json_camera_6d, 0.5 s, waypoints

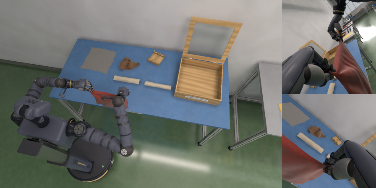R -140 10 1307, 2 32 95, 13 -94 32, 0, tips 14 40 125, 22 49 125, 4 48 126, -12 47 122, -28 49 109. L -382 -29 1342, 60 36 72, -80 31 52, 0, tips 12 -42 124, 22 -49 125, 3 -50 126, -13 -47 121, -28 -49 109. Base. Camera 2341, -4 -47 -88
{"right": {"position": [-0.140, 0.010, 1.307], "rotation": [-0.991, -0.118, 0.059, 0.131, -0.939, 0.317], "gripper": 0.000, "thumb": [0.014, 0.040, 0.125], "index": [0.022, 0.049, 0.125], "middle": [0.004, 0.048, 0.126], "ring": [-0.012, 0.047, 0.122], "little": [-0.028, 0.049, 0.109]}, "left": {"position": [-0.382, -0.029, 1.342], "rotation": [0.036, 0.882, -0.469, -0.799, 0.307, 0.517], "gripper": 0.000, "thumb": [0.012, -0.042, 0.124], "index": [0.022, -0.049, 0.125], "middle": [0.003, -0.050, 0.126], "ring": [-0.013, -0.047, 0.121], "little": [-0.028, -0.049, 0.109]}, "base": [0.000, 0.000, 0.000]}

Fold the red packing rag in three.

{"right": {"position": [-0.143, 0.034, 1.311], "rotation": [-0.991, -0.118, 0.059, 0.131, -0.939, 0.319], "gripper": 0.000, "thumb": [0.017, 0.060, 0.117], "index": [0.020, 0.038, 0.121], "middle": [0.005, 0.042, 0.123], "ring": [-0.012, 0.048, 0.121], "little": [-0.028, 0.049, 0.109]}, "left": {"position": [-0.387, -0.004, 1.345], "rotation": [0.036, 0.883, -0.469, -0.799, 0.307, 0.517], "gripper": 0.000, "thumb": [0.017, -0.059, 0.117], "index": [0.020, -0.037, 0.121], "middle": [0.004, -0.045, 0.123], "ring": [-0.013, -0.047, 0.121], "little": [-0.028, -0.049, 0.109]}, "base": [0.000, 0.000, 0.000]}
